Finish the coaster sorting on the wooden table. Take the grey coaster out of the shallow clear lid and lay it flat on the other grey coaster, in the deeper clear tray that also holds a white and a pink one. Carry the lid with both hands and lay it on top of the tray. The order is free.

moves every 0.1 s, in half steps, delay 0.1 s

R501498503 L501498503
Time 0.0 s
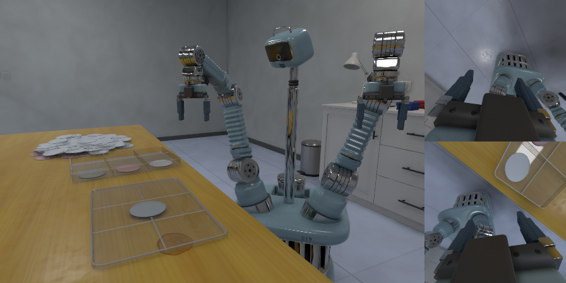C512 R482535514500600500406500534094e521515572 L622535453500600500406500534094e654517514

R502500492497502501500
R496504470495504504500
R490510440492510507500
R485516414487514511500 L500496500
R486520397483516514500
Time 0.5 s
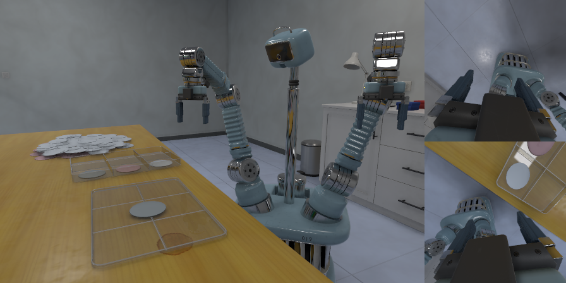C512 R481537503495600495408497540094e516516569 L622535453500600500406500534094e654517514

R484522388481518514500
R483522386481518514500
R483522386481518514500
R484522384481518514500
R484522384480518516500
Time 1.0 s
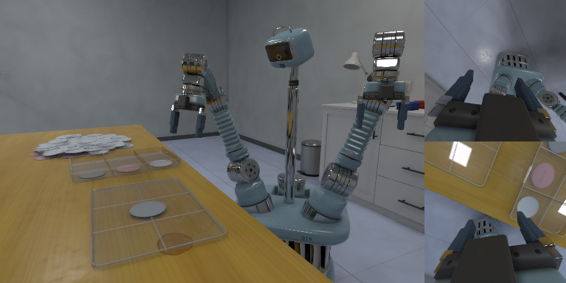C512 R476544474481596482417494555094e501520556 L622535453500600500406500534094e654517514

R483520386480518516500
R483520386481518514497
R483522386481518514500
R483522386480518516500e480536411
R483520386481518517500
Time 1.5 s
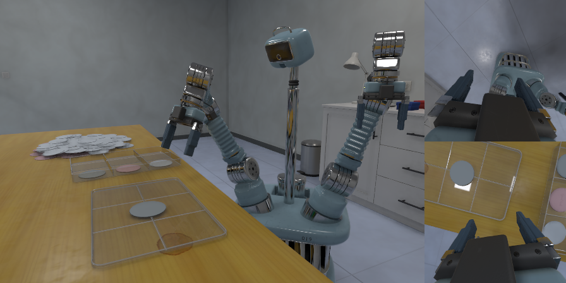C512 R472550444465589471428493569091e493528535 L622535453500600500406500534094e654518514

R483520386482518515500
R483520386480518516500
R481518389480518516500
R478522394481518517500
R474526399481516517500
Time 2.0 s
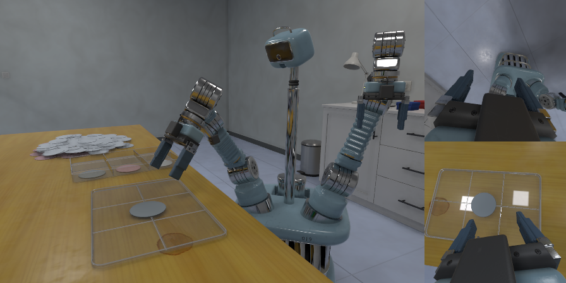C512 R467556415449579466441496581091e498540509 L622535453500600500406500534094e654518514

R469526424483514514500
R468526455488510509500
R474518481492506507500
R483510493495504504500
R494500499
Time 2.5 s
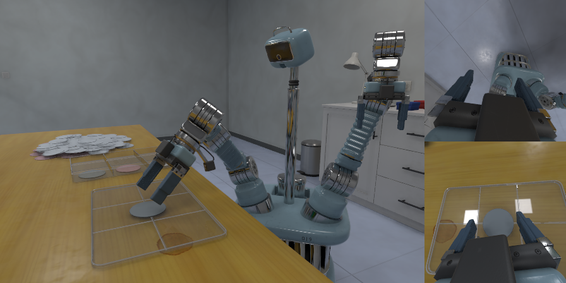C512 R460562403440571464448500585091e501547500 L622535453500600500406500534094e654518514

R497498501499500502500
hold
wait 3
R501496503
R501494503
R501494503
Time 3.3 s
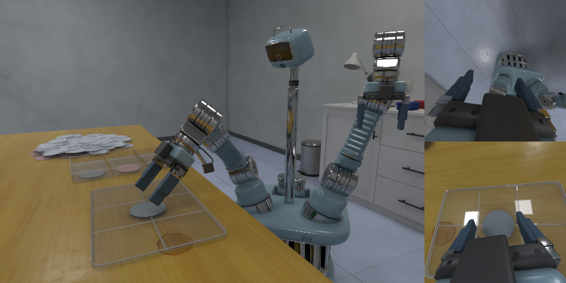C512 R460562403439571463448500585091e500547500 L622535453500600500406500534094e654518514

hold
R501496503
hold
R499500502
R494510499
R489520496
R489524496
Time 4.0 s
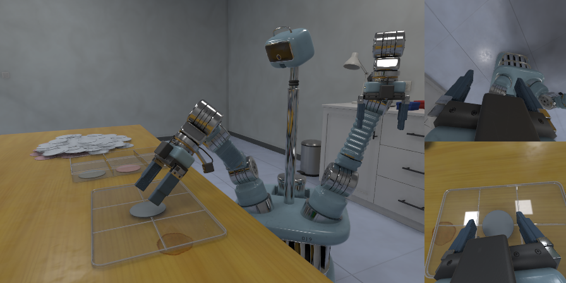C512 R459564403439571463448500585091e500547500 L622535453500600500406500534094e654518514

R494522499
R496514503e486508501
R499506502
hold
hold
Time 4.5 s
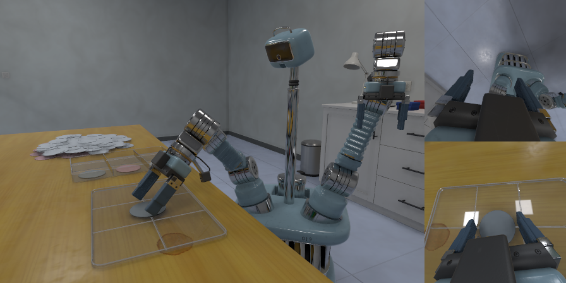C512 R458568402439571463448500585091e497548501 L622535453500600500406500534094e654518514

hold
R501498503
R501500503
R499502502
R499504502
R502506501
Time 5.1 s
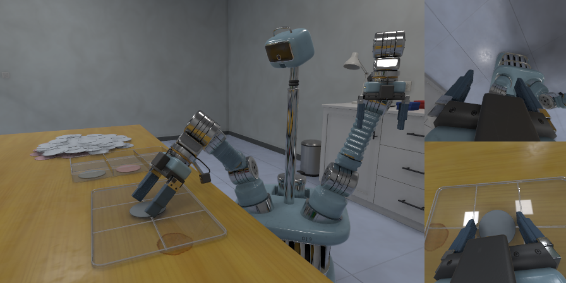C512 R458570402439571463448500585091e497548501 L622535453500600500406500534094e654518514

R502504501
R501496503
hold
hold
hold
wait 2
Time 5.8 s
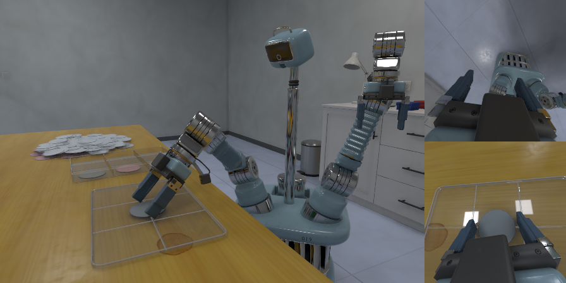C512 R458570403439571463448500585091e496548502 L622535453500600500406500534094e654518514

R502498501500500500491
hold
hold
R499498502
hold
hold
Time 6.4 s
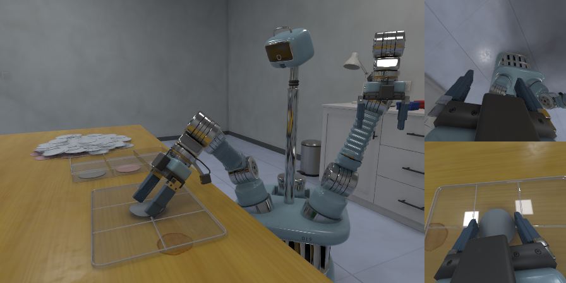C512 R458570402439571463448500585082e497548501 L622535453500600500406500534094e654518514

hold
R499498502500500500490
R499498502500500500490
R499498502500500500490
R499498502500500500490
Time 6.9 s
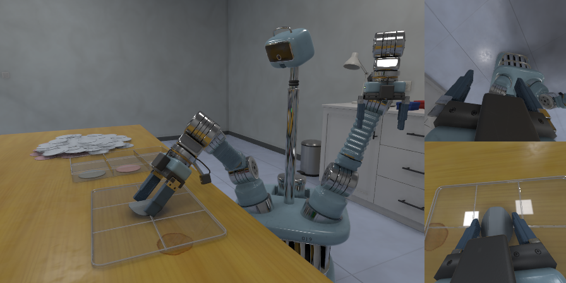C512 R458570402440571463448500585066e497548501 L622535453500600500406500534094e654518514

R499498502500500500490
R499498502500500500490
R498498504500502500490
R498498504500502500490
R499498502500500500490
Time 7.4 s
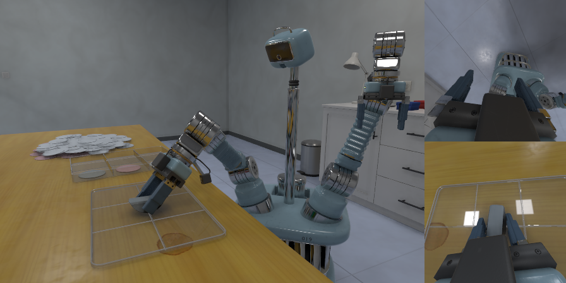C512 R458570402440571463448500586044e497548501 L622535453500600500406500534094e654518514

R499498502500500500490
R499498502500500500490
hold
hold
hold
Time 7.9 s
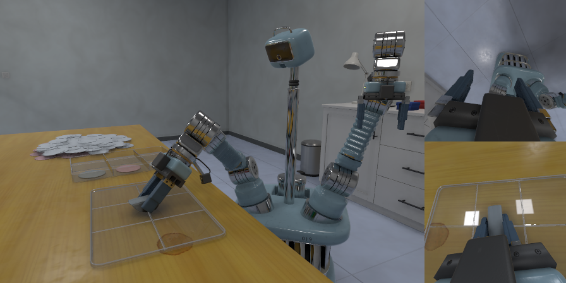C512 R458569402440571463448501585033e497548501 L622535453500600500406500534094e654518514

R496482507
R493464512502500501490
R487446532
R476444553500502500500
R454458571499502497500
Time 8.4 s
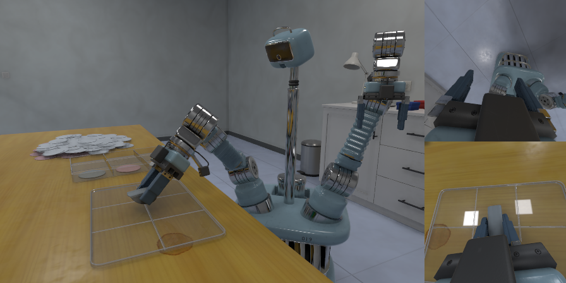C512 R456562407440571464448500586032e496544505 L622535453500600500406500534094e654518514

R439478578502502496500
R428492581502502496500
R426498580502502496500
R423500581502502496500e463486567
R422500583503504495500e467490564
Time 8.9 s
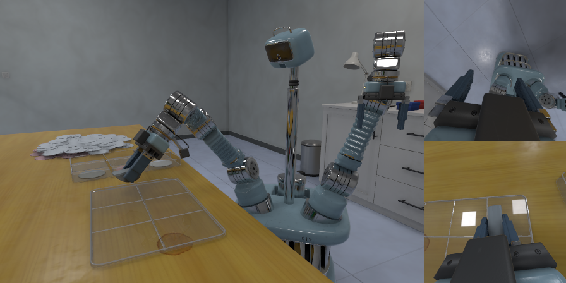C512 R439559426441573465450500586032e486537525 L622535453500600500406500534094e654518514

R425500582e474490559
R425498582502502496500
R423500581502502496500
R423500581502502496500
R423500581502504496500
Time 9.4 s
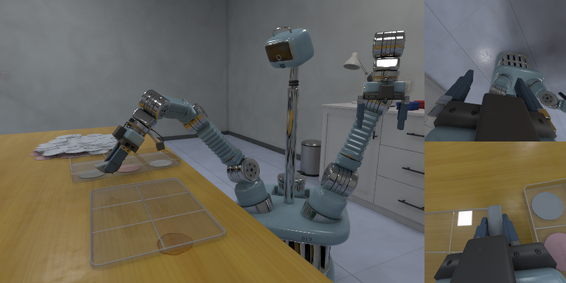C512 R419559447443575468452500587032e481535539 L622535453500600500406500534094e654518514

R425500582
R430498578501502498500
R433498573501502498500
R450498554
R465498538503502499500
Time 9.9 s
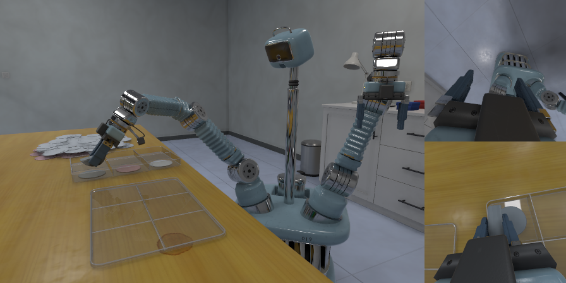C512 R400560467444577470453500588032e479535547 L622535453500600500406500534094e654518514

R481496522e488508505
R492498510e491508504
hold
R502496501
hold
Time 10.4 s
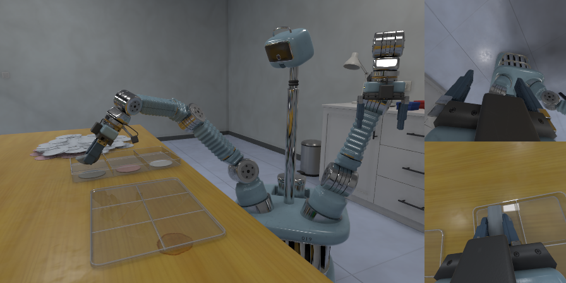C512 R397560471444578471454500589032e477536548 L622535453500600500406500534094e654518514

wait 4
R504496500
hold
hold
hold
R499512502
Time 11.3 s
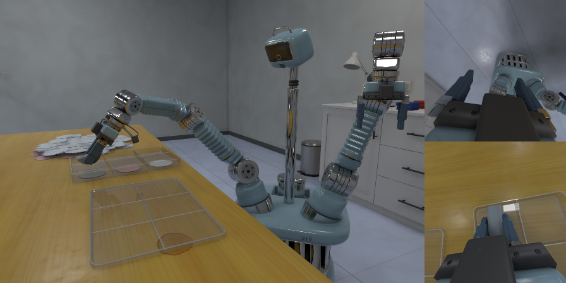C512 R397560471444578471454499589032e477536548 L622535453500600500406500534094e654518514

R498528504
R498534504
R501528503
R502518501
R502508501498500499540
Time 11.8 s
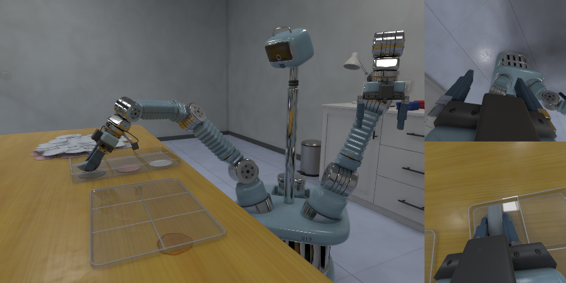C512 R396568471444578471454499589032e477536550 L622535453500600500406500534094e654518514

R502502501498500499540
R502498501500500500540
R502496501500500500534
hold
hold
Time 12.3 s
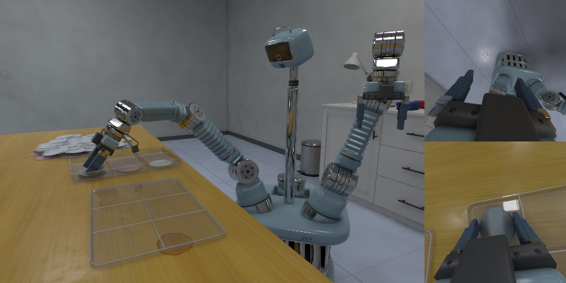C512 R396569471444578471454500589088e477536551 L622535453500600500406500534094e654518514

hold
hold
R502476501
R504454500500500500492
R520440502500506500500
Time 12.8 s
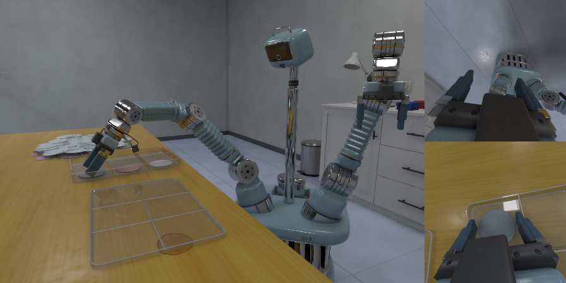C512 R396566471444578471454500589088e477536550 L622535453500600500406500534094e654518514

R535438503499514497497
R555450503498526495500
R571472500496534491495
R575490496497538489500
R568496492497538489494
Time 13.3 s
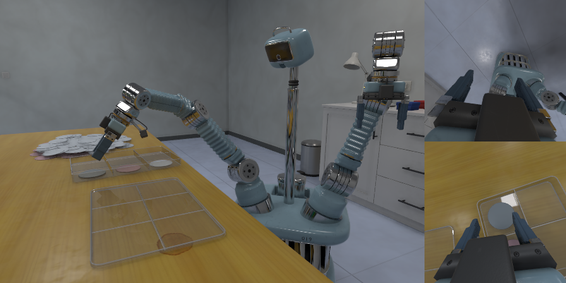C512 R409555471443580480472504596074e484531547 L622535453500600500406500534094e654518514

R562500486497538489500
R559500484497538489494
R557500483497538489500
R559502484497538489494e499514456
R559502484497538489500
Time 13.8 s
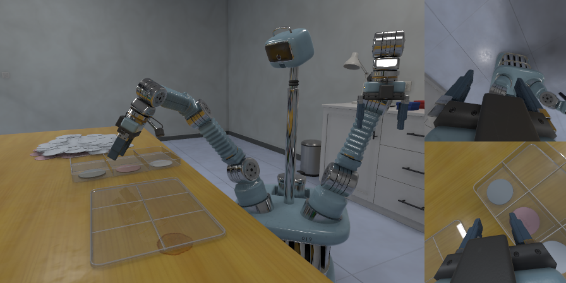C512 R424556467447585497507508599056e485532537 L622535453500600500406500534094e654518514

R559502484497538489494
R560500483497536489500
R559500484497536489495
R560502483497538489500
R560502483497538489494
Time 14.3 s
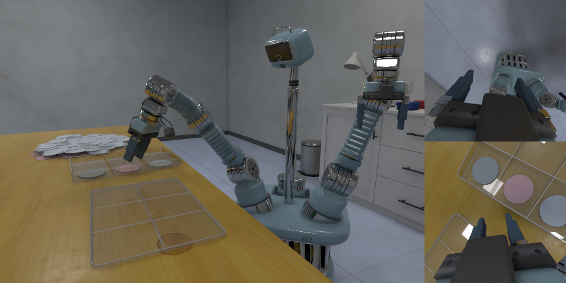C512 R440557462457590510541509591045e488536525 L622535453500600500406500534094e654518514

R560502483496538491500
R559500484496538491494e528510454
R554502484497534489500e539504453
R550502484497530489500e550500455
R543500487498526492495e549498461
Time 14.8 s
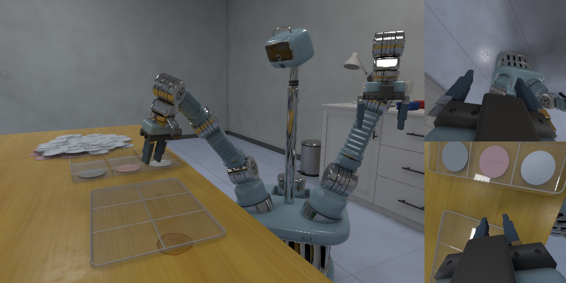C512 R454558458471594519569506572033e497537514 L622535453500600500406500534094e654518514

R537498491498522495500e543500467
R529500493497520496500e537504470
R526504494498520495500e537506470
R532506492498522495500e538506473
R543516489497526494500e530500482
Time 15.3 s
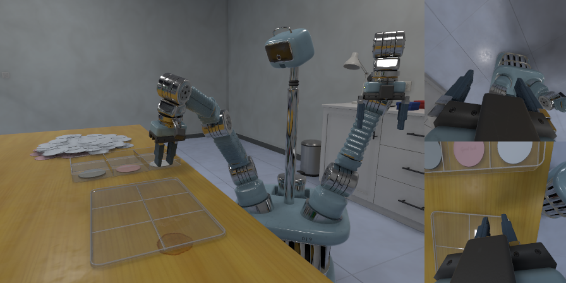C512 R464559454480595522582504557028e507537506 L622535453500600500406500534094e654517514

R547526489497528494497
R539526492497524494500
R526518494498516495500
R514510499499510497500
R507504499
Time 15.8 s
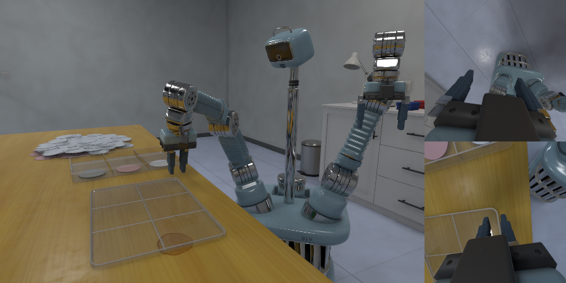C512 R473565452489597524591500540025e511536506 L622535453500600500406500534094e654518514

hold
R501498503
hold
hold
R499508502
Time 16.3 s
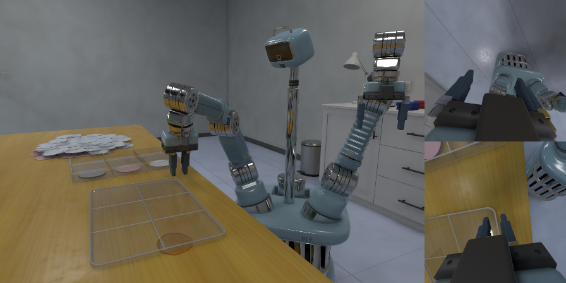C512 R474566452490597524592500539025e511536506 L622535453500600500406500534094e654518514

R501520503
R502522501
R502516501
R501512503
hold
